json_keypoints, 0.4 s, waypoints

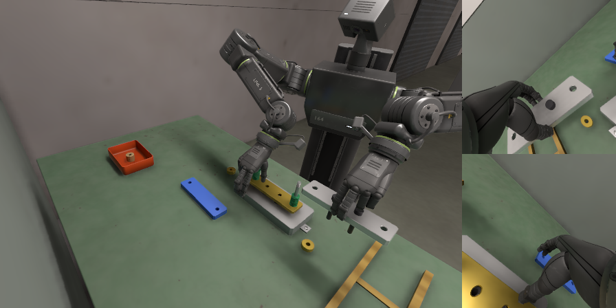R 570 -123 933, -1 1 -100, 95 -30 -1, 76, tips 13 -5 104, 20 84 106, 5 84 105, -8 34 53, -18 33 49. L 634 104 1035, 0 0 -100, -95 30 0, 43, tips 12 -11 105, 21 -67 106, 5 -67 105, -8 -36 47, -18 -35 42. Camera 1062 68 1368, -74 -40 -54, -51 86 7
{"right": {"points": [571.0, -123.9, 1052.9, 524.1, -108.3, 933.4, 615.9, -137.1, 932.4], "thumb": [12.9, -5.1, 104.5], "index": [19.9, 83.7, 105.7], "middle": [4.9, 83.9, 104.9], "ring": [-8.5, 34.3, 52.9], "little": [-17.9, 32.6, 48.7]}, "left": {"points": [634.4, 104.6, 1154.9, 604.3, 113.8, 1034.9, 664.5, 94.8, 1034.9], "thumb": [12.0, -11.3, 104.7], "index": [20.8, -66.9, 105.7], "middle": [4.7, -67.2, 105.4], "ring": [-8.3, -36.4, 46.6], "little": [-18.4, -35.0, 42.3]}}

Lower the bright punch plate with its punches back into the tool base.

{"right": {"points": [633.1, -237.2, 1021.8, 586.7, -222.1, 902.1, 678.0, -252.5, 901.5], "thumb": [12.8, -5.0, 104.6], "index": [19.8, 83.6, 105.7], "middle": [4.8, 84.2, 105.3], "ring": [-8.5, 34.3, 54.4], "little": [-18.0, 32.7, 50.2]}, "left": {"points": [548.5, -31.0, 1176.5, 525.7, -23.9, 1056.5, 571.6, -38.4, 1056.6], "thumb": [15.7, -46.3, 93.6], "index": [19.1, -48.8, 102.5], "middle": [4.8, -50.0, 99.6], "ring": [-8.4, -36.1, 46.8], "little": [-18.0, -34.6, 42.7]}}
